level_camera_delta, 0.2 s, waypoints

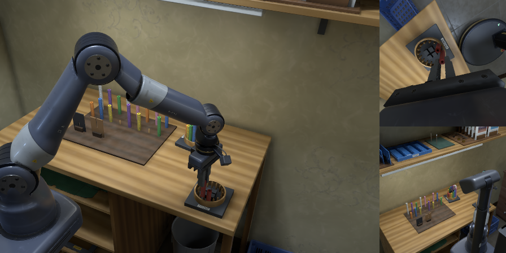R 78 720 790, 0 100 0, -61 0 -79, 13. Base. Camera 831, 3 55 83, 100 -5 0

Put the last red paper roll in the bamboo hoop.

R503502500500500500497 B500500500
